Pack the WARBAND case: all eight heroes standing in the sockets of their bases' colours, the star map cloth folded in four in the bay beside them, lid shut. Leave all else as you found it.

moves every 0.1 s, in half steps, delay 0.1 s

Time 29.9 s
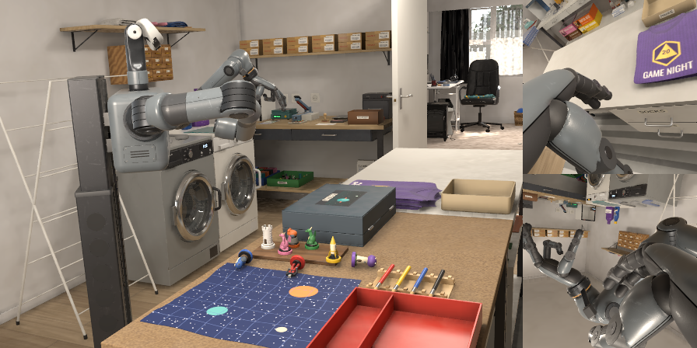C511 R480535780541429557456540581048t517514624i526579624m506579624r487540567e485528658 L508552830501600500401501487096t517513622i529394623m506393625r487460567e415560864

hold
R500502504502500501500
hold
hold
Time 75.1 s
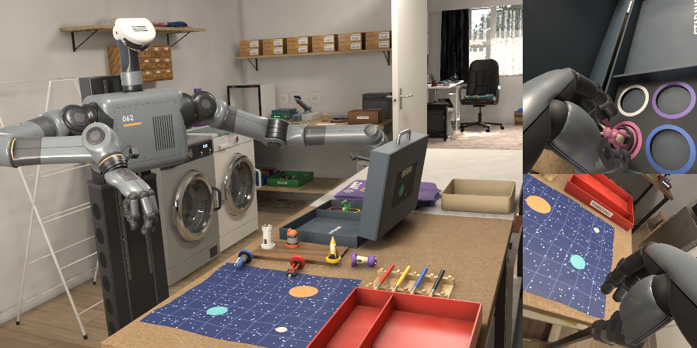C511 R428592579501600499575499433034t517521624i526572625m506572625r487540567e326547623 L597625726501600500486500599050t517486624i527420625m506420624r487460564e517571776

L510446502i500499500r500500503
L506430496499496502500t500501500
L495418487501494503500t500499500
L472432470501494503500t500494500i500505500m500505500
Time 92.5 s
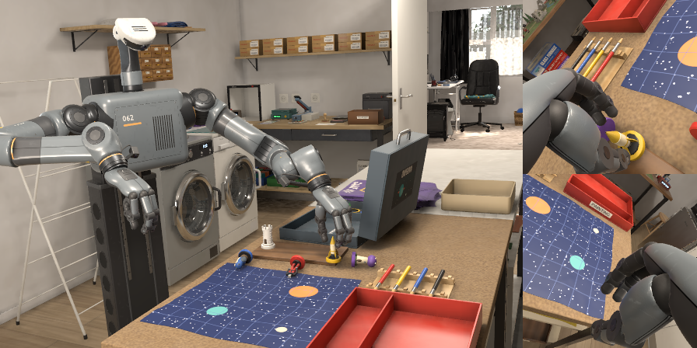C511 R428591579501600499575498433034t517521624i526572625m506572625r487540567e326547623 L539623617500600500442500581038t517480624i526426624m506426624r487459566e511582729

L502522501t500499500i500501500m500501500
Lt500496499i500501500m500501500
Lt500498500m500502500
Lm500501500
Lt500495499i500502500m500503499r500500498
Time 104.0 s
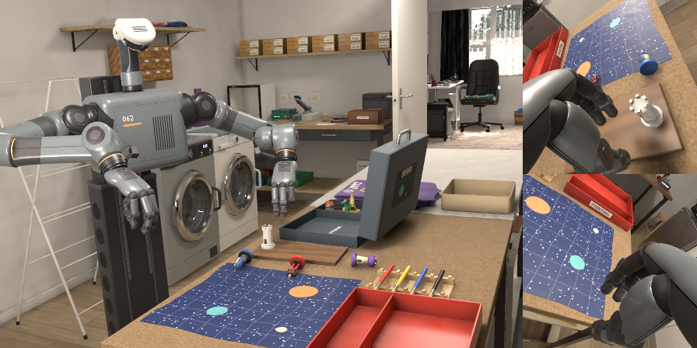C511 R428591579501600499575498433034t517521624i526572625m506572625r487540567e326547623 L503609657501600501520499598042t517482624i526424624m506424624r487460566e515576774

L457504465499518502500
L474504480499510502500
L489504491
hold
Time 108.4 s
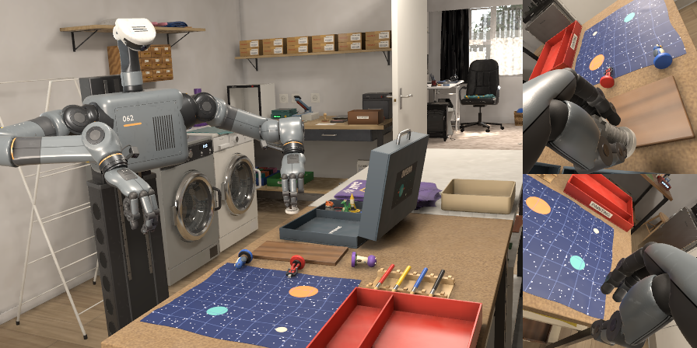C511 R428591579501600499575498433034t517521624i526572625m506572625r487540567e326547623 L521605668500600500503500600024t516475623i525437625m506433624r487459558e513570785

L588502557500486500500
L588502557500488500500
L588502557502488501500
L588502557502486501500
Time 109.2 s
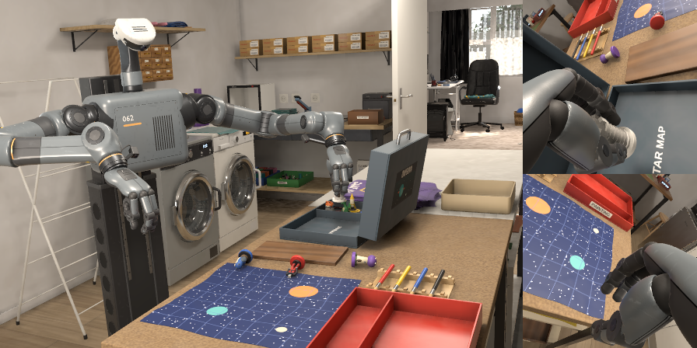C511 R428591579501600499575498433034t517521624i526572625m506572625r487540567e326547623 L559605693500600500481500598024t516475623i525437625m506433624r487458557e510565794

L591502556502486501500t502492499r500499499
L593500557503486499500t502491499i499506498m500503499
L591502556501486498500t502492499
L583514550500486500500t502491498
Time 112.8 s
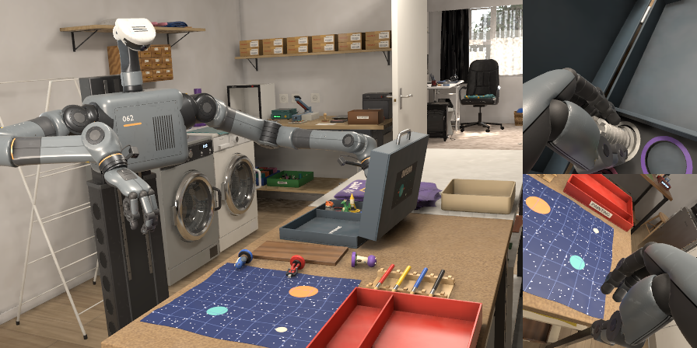C511 R428591579501600499575498433034t517521624i526572625m506572625r487540567e326547623 L589628713500600500464500593026t516477624i525436625m506433624r486457557e511574785

R507504503t500498500i500502500m500502500 L506502507t500502500i500498500m500497500
R524510504505498498500t500494500i501506500m500506500 L506486505t500506500i501492500m500494500r500501502
R547516508511496494500 L507466503t500507500i501487500m500492500r500501505
R569524512516494490500 L508446501t500505500i501490500r500501505
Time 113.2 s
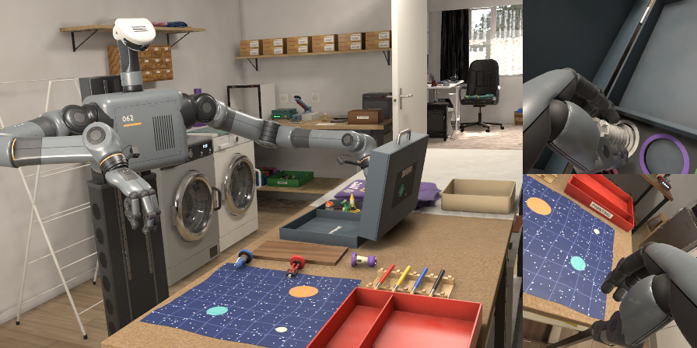C511 R432592580504600503576499434043t517517624i526576625m506577625r487540567e330550622 L588624714500600500464500593038t516481624i526428625m506427624r487458559e511572787

R586530515520492485500 L505432498r500501506
R596534517523492484500 L496418489r500501505
R600534517524492485500 L479414478r500501504e502450529
R601534519525492483500 L457438454500498500500
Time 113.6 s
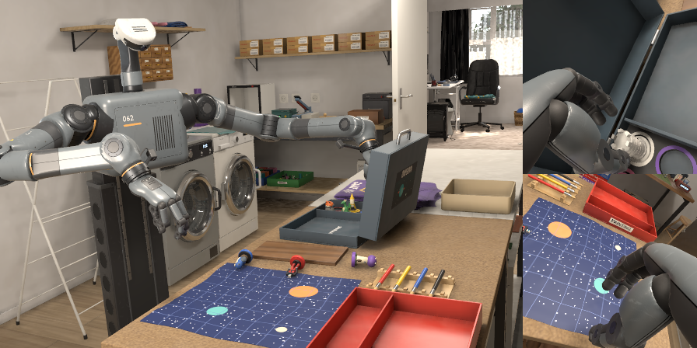C511 R449598583512598518579501439046t517515624i526578625m506578625r487540567e344561617 L587609712501600500464500593044t516484624i526423625m506423624r487460565e512565790

R599534518523492482500 L437468436501494503500r500500501
R599536518523492482500 L428482426501494503500r500500501
R600536517523492482500 L426484425500494500500
R600536517523492484500 L426486425498494499500
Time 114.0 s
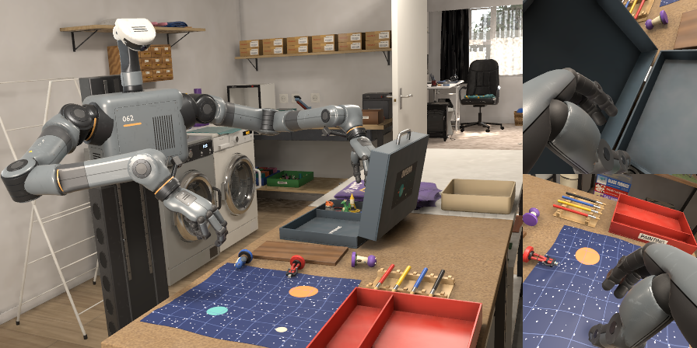C511 R471604588522590537583502444046t517515624i526578625m506578625r487540567e361570616 L572600698500600501461499592045t516484624i526423625m506423624r487460566e512563792

R599534518523492482500 L425486424499494502500
R599534518523492482500 L426484425499494502500
R598534516523492484500 L427484428499494502500
R592532515523494484500 L428486430499494502500
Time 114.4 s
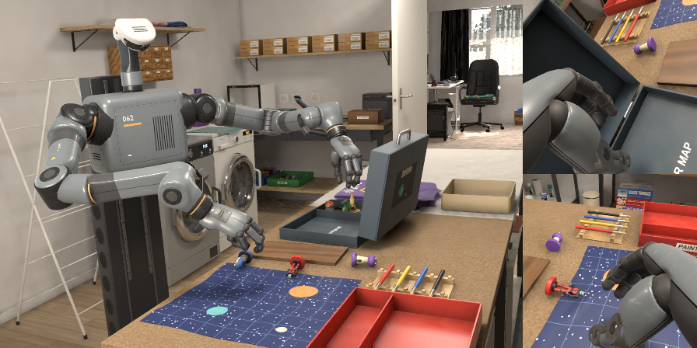C511 R492610592530579554587501451046t517515624i526578625m506578625r487540567e383574620 L555596681501600500456500590045t516484624i526423625m506423624r487460567e514564787

R581530515520494485500 L437488436499494502500
R560524512514496489500 L453490454
R540514509508498493500 L471494472500498500500
R520508505503500497500 L488500488
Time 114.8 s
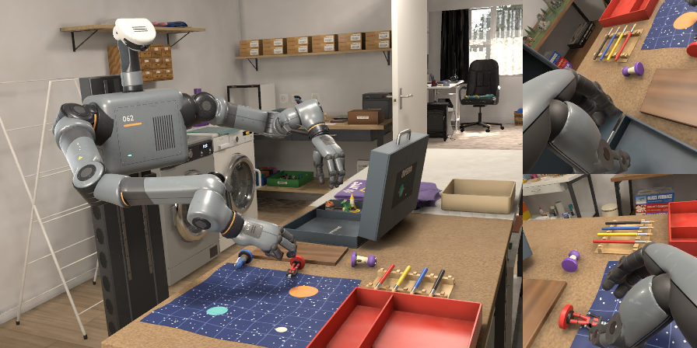C511 R509616595534568565589499455046t517515624i526578625m506578625r487540567e400573626 L542593668501600501453500588045t516484624i526423625m506423624r487460567e517565781

hold
L501504503
hold
hold
hold
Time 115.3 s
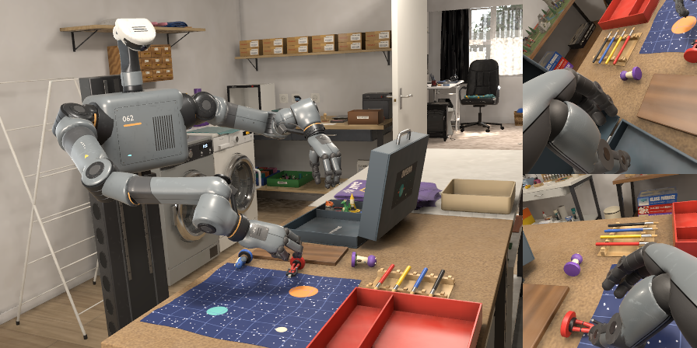C511 R509616595534567566589499454046t517515624i526578625m506578625r487540567e401573626 L541592668501600500453500588045t516484624i526423625m506423624r487460567e517565780

L501506503
R499502502
L501506503
hold
hold
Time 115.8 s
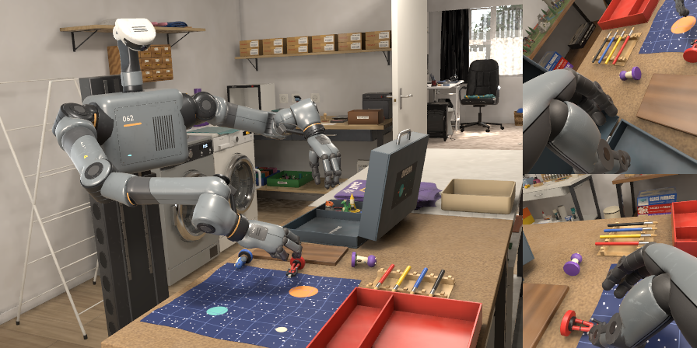C511 R509616595534567566589499454046t517515624i526578625m506578625r487540567e400573626 L541593668501600500453500588045t516484624i526423625m506423624r487460567e517565780

hold
Re478494486
Re476480476
Re477474474
R503500499e478474477
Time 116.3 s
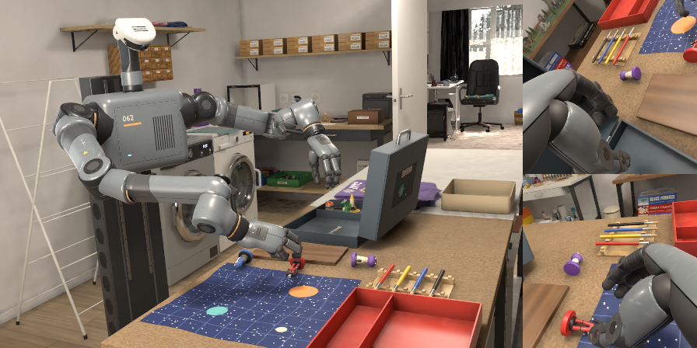C511 R509616595534567566589499454046t517515624i526578625m506578625r487540567e400569623 L541593668501600500453500588045t516484624i526423625m506423624r487460567e517565780

Re479474478
R504504502500500500500e482478481
R510518511500496500500e497492497
R518532519500494500500
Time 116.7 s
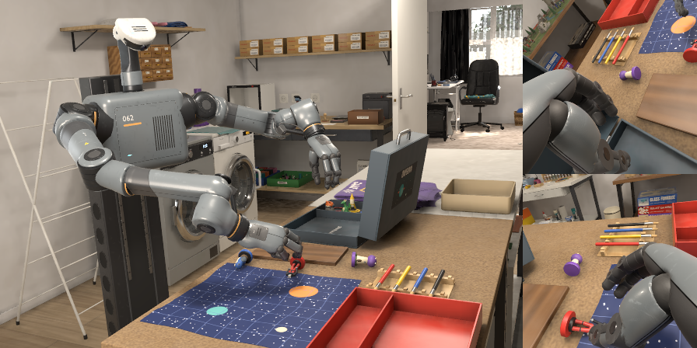C511 R510617596534567566590499455046t517515624i526578625m506578625r487540567e402564622 L541593668501600500453500588045t516484624i526423625m506423624r487460567e517565780

R522542525502492501500
R523542526500492500500
R526542529499494502500
R523542532499496502500e545508542
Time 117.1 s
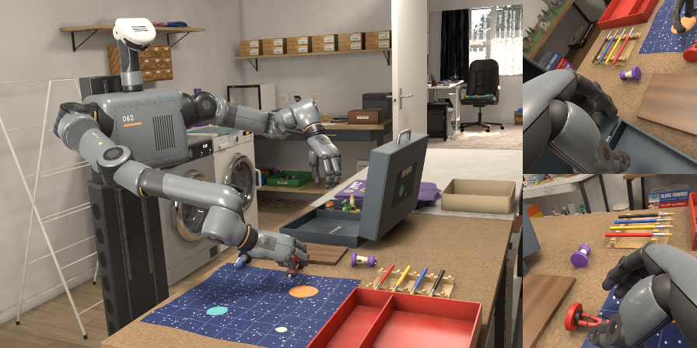C511 R514625601530567568592499460046t517515624i526578625m506578625r487540567e415564632 L541593668501600500453500588045t516484624i526423625m506423624r487460567e517565780

R517544536e522524530
R509544528501500503500e495528511
R510528516e486524498
R511514505e482514492
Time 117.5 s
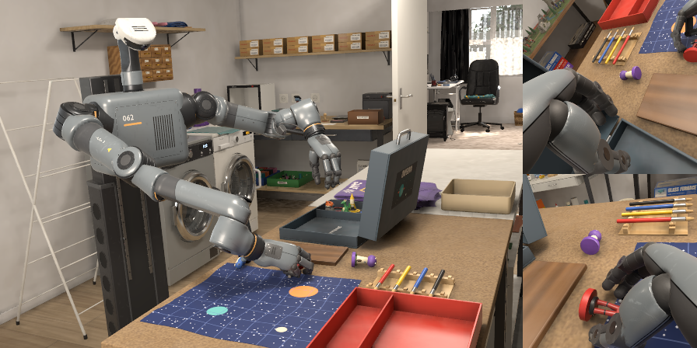C511 R516631608529567568592499461045t517515624i526578625m506577624r487540567e419568638 L541593668501600500453500588045t516484624i526423625m506423624r487460567e517565780

R507512503
hold
Rt500505500i500496500m500499501 L505506502499500502500
Rt500507500i499494500m500496501
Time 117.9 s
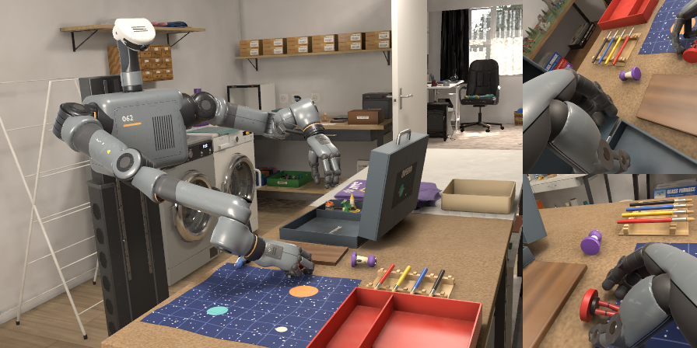C511 R516632608530567568592499461044t517516624i526577625m506576624r487540567e419569639 L541593668501600500453500588045t516484624i526423625m506423624r487460567e517566780

Rt500507500i499494500
Rt500505500i499493500m500496501
Rt500505500i499493500m500496501
Rt500504500i499493500m500496501
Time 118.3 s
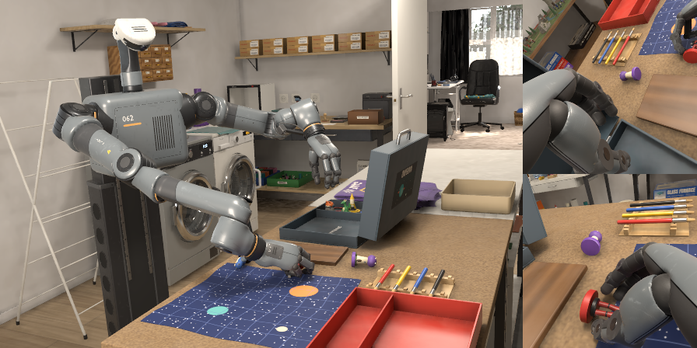C511 R517631608530567568592498461031t517524624i525568625m506574624r487540567e419569639 L541593668500600500452500588045t516484624i526423625m506423624r487460567e517566780

Rt500505499i499493499m500495500
Rt500505500i499493500m500495500
Ri499493500m500494500
Rt500503500i499494500
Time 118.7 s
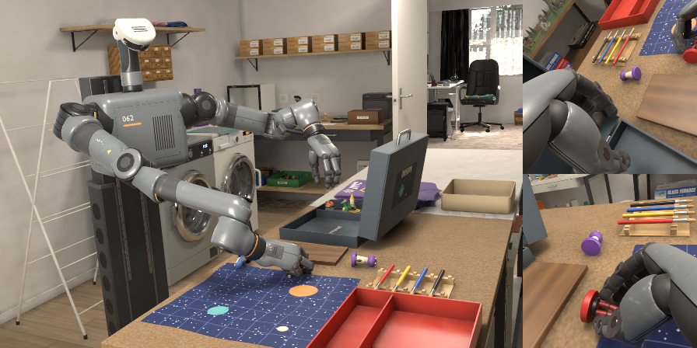C511 R517631608530567568592498461020t517529624i525560625m506571625r487540567e419569639 L541593668500600500452500588045t516484624i526423625m506423624r487460567e517566780

Rt500499500i500497499m500495500
Rm500495500
Ri500499499m500495500
Rt500501500m500495500
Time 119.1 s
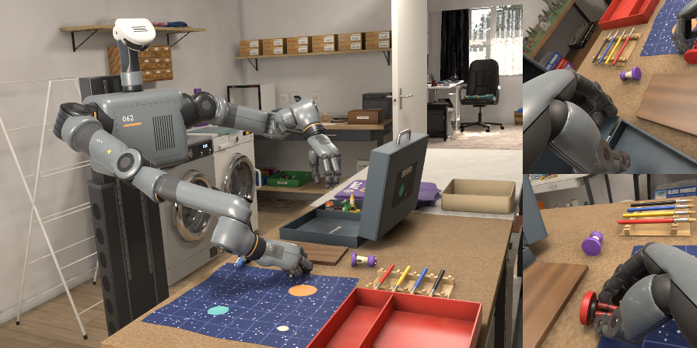C511 R517631608530567568592498461019t517527624i525558625m506567625r487540567e419569639 L541593668500600500452500588045t516484624i526423625m506423624r487460567e517566780

Rm500495500
Rm500495500
Rm500494500
hold
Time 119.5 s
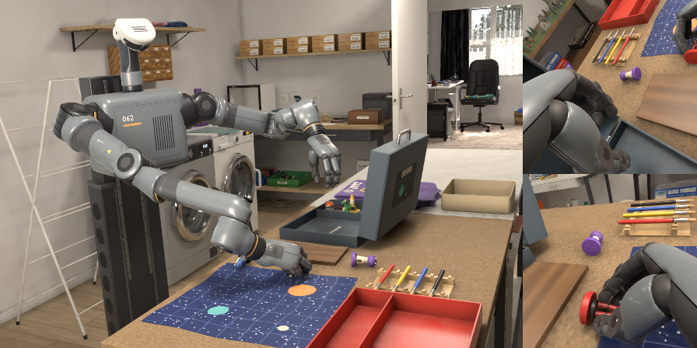C511 R517631608530567568592499461017t517527624i525559625m506563625r487540567e419569639 L541593668500600500452500588045t516484624i526423625m506423624r487460567e517566780

Rm500494500
Rm500494500
Rm500494500
Rt500504499m500499499
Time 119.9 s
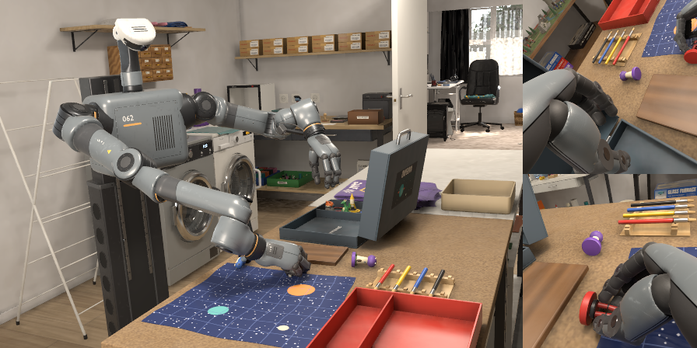C511 R517631608530567568592499461015t517527624i525558625m506559625r487540567e419569639 L541593668500600500452500588045t516484624i526423625m506423624r487460567e517566780

Rt501509498i500497499m500497498r500500499
Rt501513497i500495498m500495497r500500497
Rt501515496i499493498m500493497
R505498494494498504500r500500497
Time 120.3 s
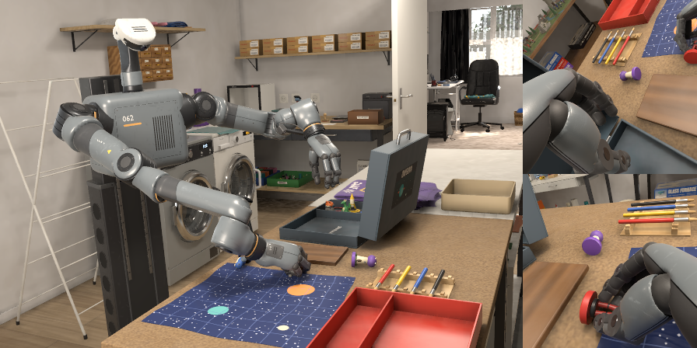C511 R517631608529567568592499461012t516530624i524558625m506559624r487540564e419569639 L541593668500600500452500588045t516484624i526423625m506423624r487460567e517566780

R504478495487496505500r500500497
R504454500478496505500t501511497i500495498m500495498r500500497
R502444510473496507500t501509498i500496499r500500497
R503454523468494508500t501511497i500495498r500500497
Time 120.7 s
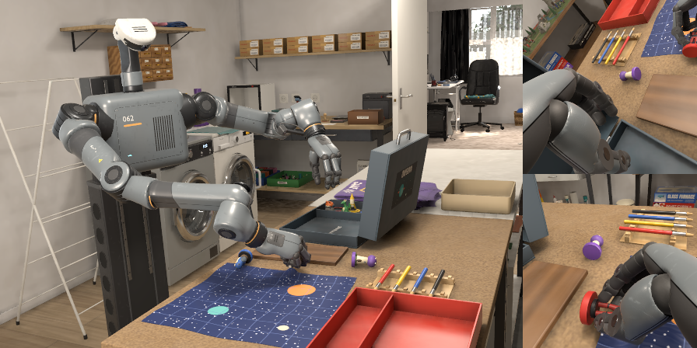C511 R516621608524580555593496465012t516530624i525558625m506559624r487540561e408578634 L541593667500600500453500588045t516484624i526423625m506423624r487460567e517566780

R501474531465494509500t501512497m500494498
R501490538464494508500t502513497i499493498r500501497
R499498541464494508500
R497500545465492509500
